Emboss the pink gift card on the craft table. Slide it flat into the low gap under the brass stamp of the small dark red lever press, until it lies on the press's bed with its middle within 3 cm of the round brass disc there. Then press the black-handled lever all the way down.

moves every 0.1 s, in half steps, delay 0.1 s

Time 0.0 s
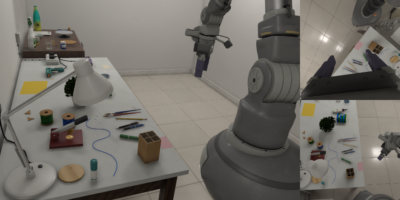C526 R563585500500600500460500408094e580471440

hold
R494510497498502502500
R487526493496506504500
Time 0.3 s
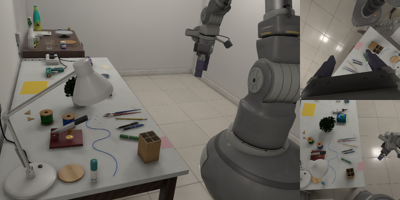C526 R563586500500600500460500409094e580471440

R475552488491512509500
R463574482487520515500
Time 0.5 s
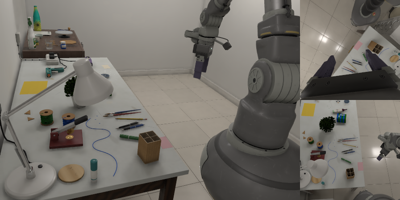C526 R561588500499600498458498409094e580471441

R458588480482526518500
R454592482482530522500
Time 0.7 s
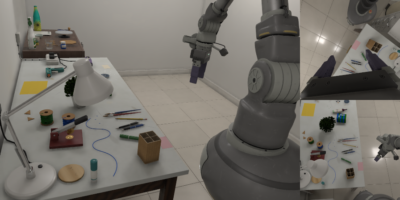C526 R558595498494600494452492412094e580474445

R455588486480530522500
R457582488480532524500
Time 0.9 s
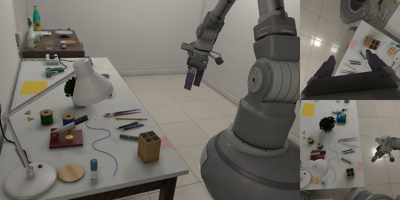C526 R554603496487599489445484418094e579478452

R461578490480532524500
R461576492480532524500
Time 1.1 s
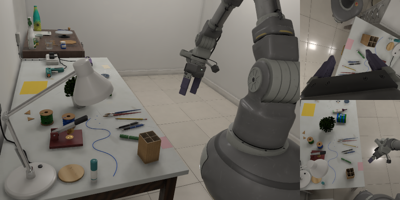C526 R550610495479597484439474425094e581483458

R462576494480530524500
R462576496480530524500
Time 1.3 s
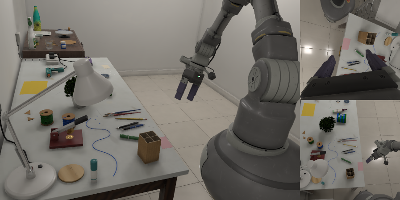C526 R547617494471594480435466433094e583489465

R464578497482532524500
R466582497482532522500
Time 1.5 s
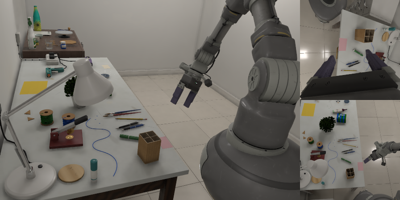C526 R544624494463590477432457441094e587496471

R464588499480532522500
R462596498480532524500
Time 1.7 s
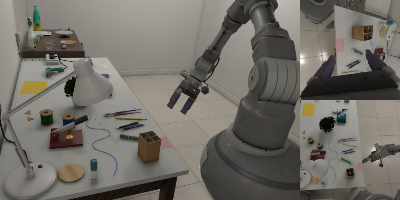C526 R541631494455586476429449451094e591503476

R462602498482528522500
R464604497486524519500
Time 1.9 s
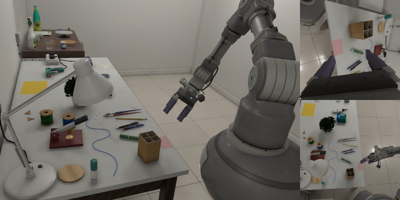C526 R537640493447581474429441461094e595514482

R468592495491516513500
R473574493
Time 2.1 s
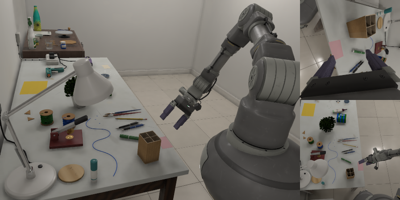C526 R534649493441577474430436469094e599525486

R484546495500504502500
R492522497
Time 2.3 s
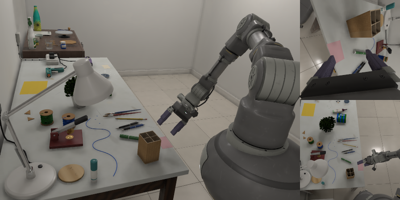C526 R532655492439575474430434471094e600534488

hold
hold
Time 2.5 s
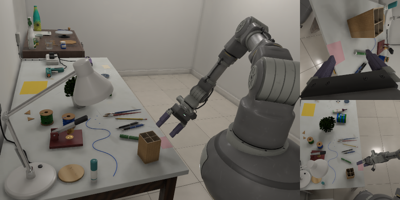C526 R531657492439575475430434472094e600537488

R498502500
R488508497
R474516494
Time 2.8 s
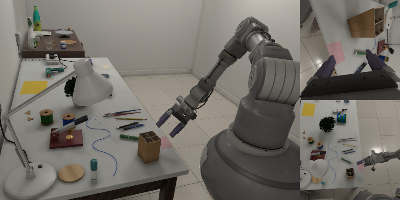C526 R531657492439575475430434471094e600537488

R463524490500502500500
R459528488
